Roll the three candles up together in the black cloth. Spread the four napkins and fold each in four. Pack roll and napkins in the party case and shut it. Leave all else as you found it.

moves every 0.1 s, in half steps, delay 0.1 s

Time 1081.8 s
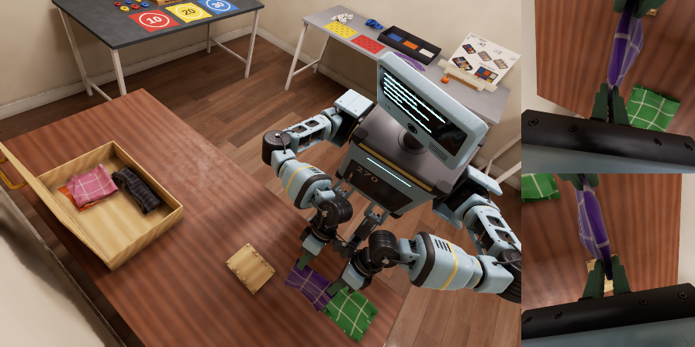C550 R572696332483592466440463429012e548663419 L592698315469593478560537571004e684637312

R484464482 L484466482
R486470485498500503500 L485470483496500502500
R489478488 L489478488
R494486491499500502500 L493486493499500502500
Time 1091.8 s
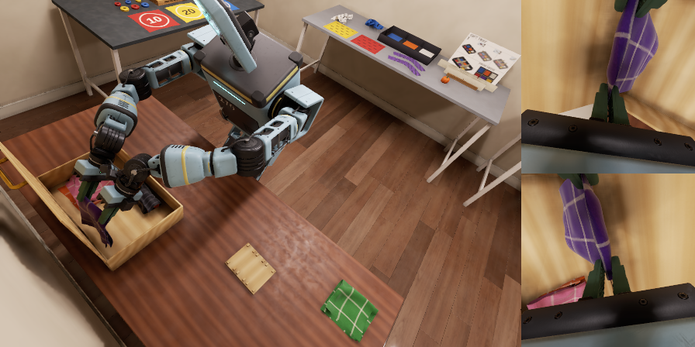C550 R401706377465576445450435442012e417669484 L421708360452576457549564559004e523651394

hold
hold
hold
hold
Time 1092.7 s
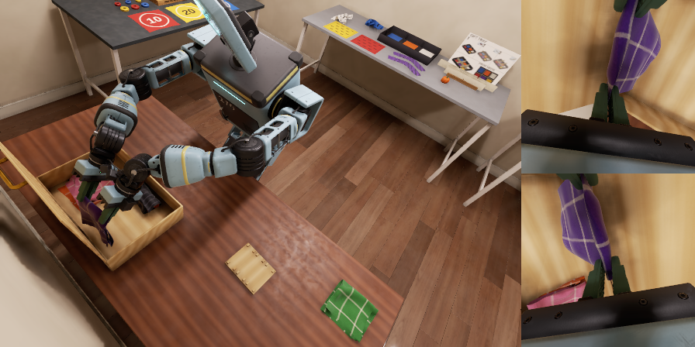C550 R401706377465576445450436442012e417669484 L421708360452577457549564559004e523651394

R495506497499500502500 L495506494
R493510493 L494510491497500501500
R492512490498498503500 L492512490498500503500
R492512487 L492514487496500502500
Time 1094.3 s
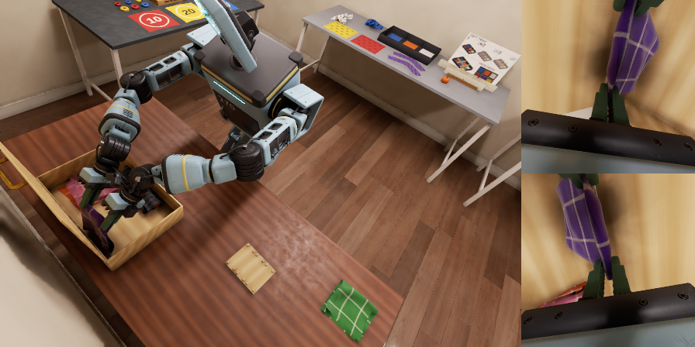C550 R401715377462572442454431445012e416674486 L421717360448572453547569555004e523656393

R512506515 L513506513497500501500
R512506515499500502500 L513506513e508488496
R513508513 L511506512499500502500e508492496
R513508513499500502500 L510506514499500502500
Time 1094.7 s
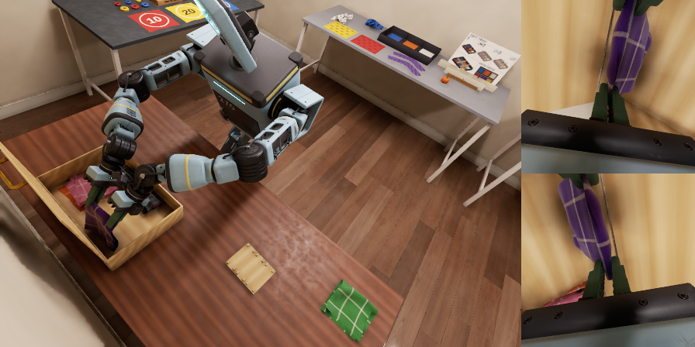C550 R404717380461571441454430445012e413676489 L424718363448571452547571553004e526654392

R513508513 L512508515
R513510513499500502500 L513510513497500501500
R512508515 L513508513
R510508514 L513508513499500502500
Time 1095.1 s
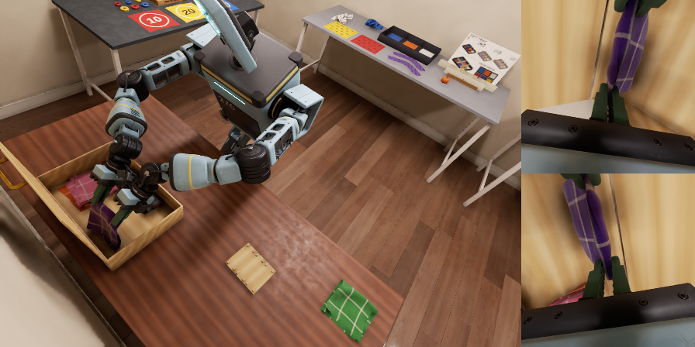C550 R406718383461570440455429446012e412677491 L426720366447570451546572553004e527654391

R511510512 L511510512
R511512512 L511512512501498498500
R511512512501500498500 L511512512
R510514514502500497500 L509512511502500497500
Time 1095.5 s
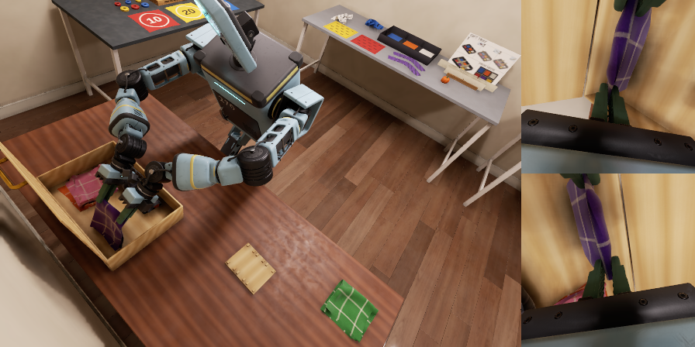C550 R408720386460570441455429446012e410679493 L428722369448570451546571553004e529655390

R510514514502500497500 L509514511
R511514512504500498500 L511514512504500498500
R509512511504500498500 L511514512
R509510508e496496502 L509510508501500498500
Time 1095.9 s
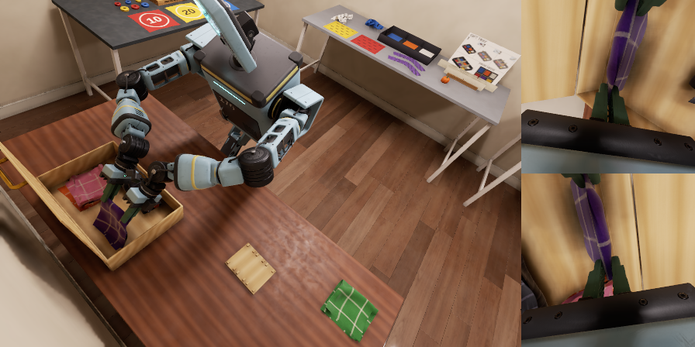C550 R411724389462572442453431444012e409680495 L431725371449572453547569555004e530656389

R505508506501500498500 L505508506501500498500e500498500
Le499494502
hold
L500502500
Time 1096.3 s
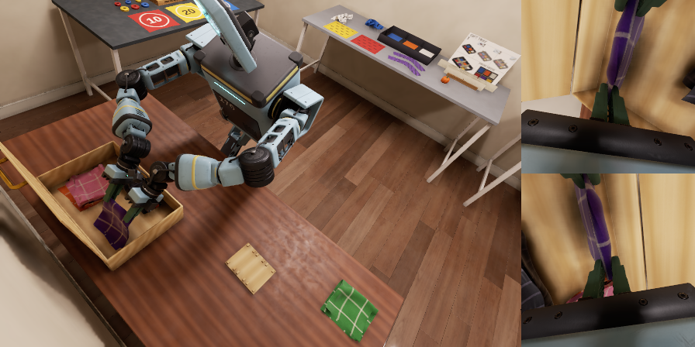C550 R412724389463573443453432444012e409679495 L432726372449572453547569555004e530655389

hold
R500500500
hold
R502502501 L502500501501500498500
R502504504504500498500 L503504502504500498500
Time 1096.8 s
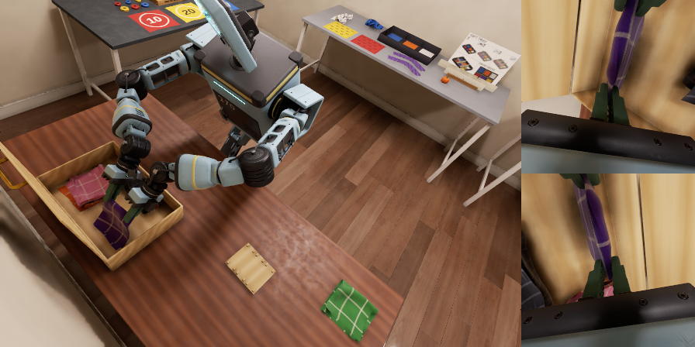C550 R412725389463573443453432444012e409680495 L432727372449573453547569555004e530656389

R504508505 L502508504504500498500
R504510505503500495500 L504510505504500498500
R505512506505500496500 L505510506505500496500
R504510505505500496500 L505510506505500496500
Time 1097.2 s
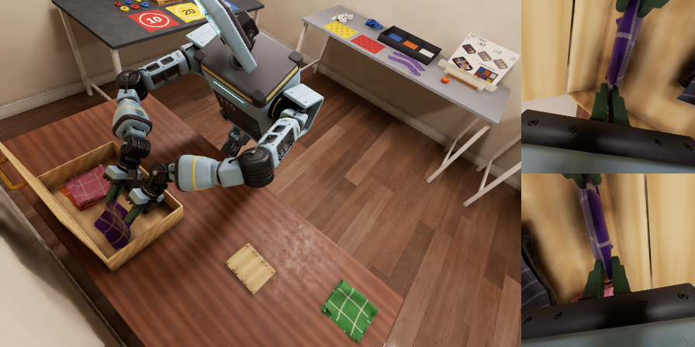C550 R412727390465575445451435442012e409680495 L432728373451575456549566557004e530656389

R505510506505500496500 L505510506505500496500
R505510506505500496500 L504512505505500496500
R505510506505500496500 L504510505505500496500
R505512506505502496500 L505510506503500495500
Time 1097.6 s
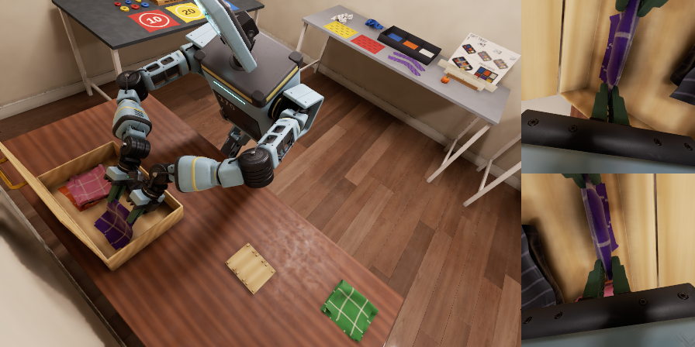C550 R414729392467579448449439439012e410681495 L434731375453578459551562560004e530657389

R504512505503502495500 L505510506503500495500
R504510505503500495500 L505512506505500496500
R504510505505500496500 L504510505505500496500
R505512506505500496500 L504510505505500496500
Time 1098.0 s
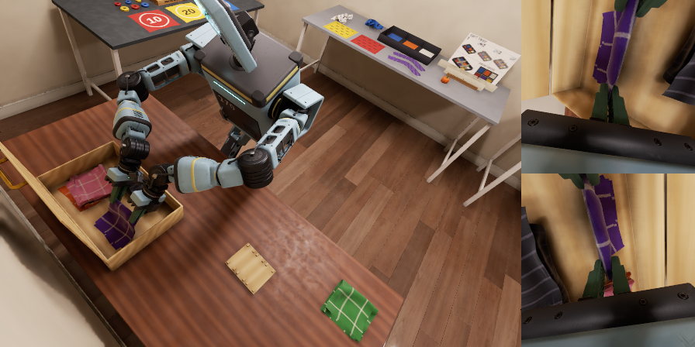C550 R415731393469581451447442438012e410681494 L435733376456581462553558562004e530658389

R505512506505500496500 L504510505505500496500
R504510505505500496500 L505510506505500496500
R505510503505500496500 L504510505505500496500
R504512505505500496500 L504512505506500495500
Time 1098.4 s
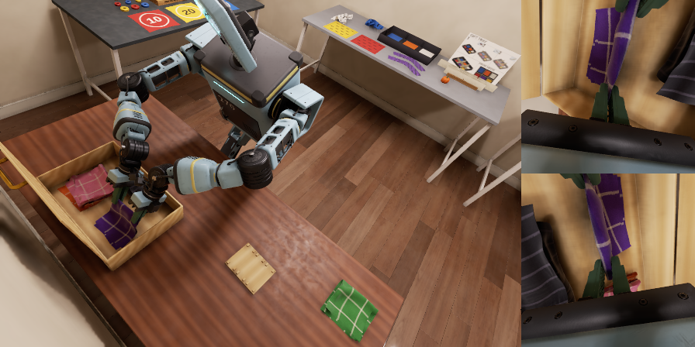C550 R416733394472584453446446436012e410682494 L436735377458584464554554564004e529658390

R504512505506500495500 L504512505506500495500
R504510505506500495500 L504512505506500495500
R502510504506500495500 L504512505506500495500
R504512505506500495500 L504512505506500495500e493500503
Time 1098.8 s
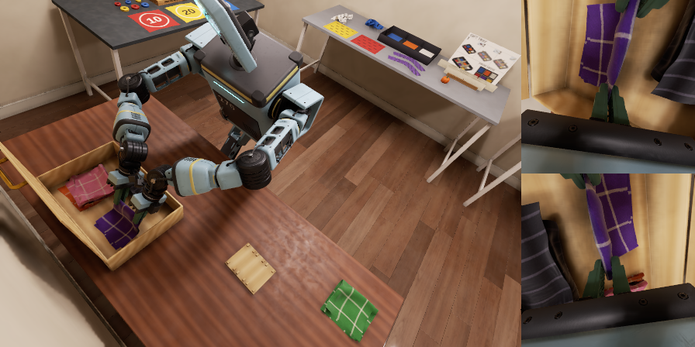C550 R417736395475587458444452433012e411683493 L437738378462587469557548567004e528660390

R504512505505500496500 L502512504505500496500
R502512504505500496500 L503510502505500496500
R503510502506500495500 L505510503506500495500
R505512503506500495500 L504512505506500495500
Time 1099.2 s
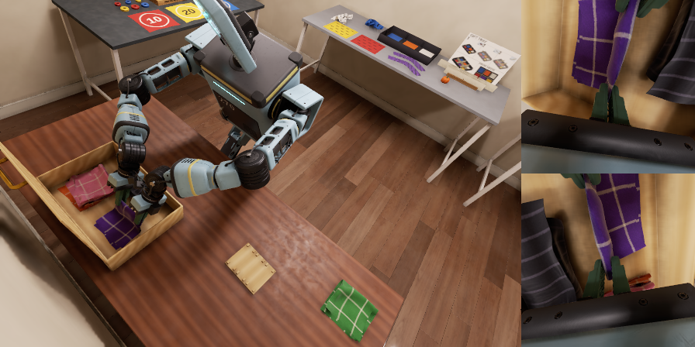C550 R417739396478589461442456431012e412684493 L437740379465589472558544568004e528660390

R504512505506500495500 L502512504506500495500
R502512504506500495500 L502512504506500495500
R504512505505500496500 L504512505506500495500
R502512504505502496500 L504512505505500496500
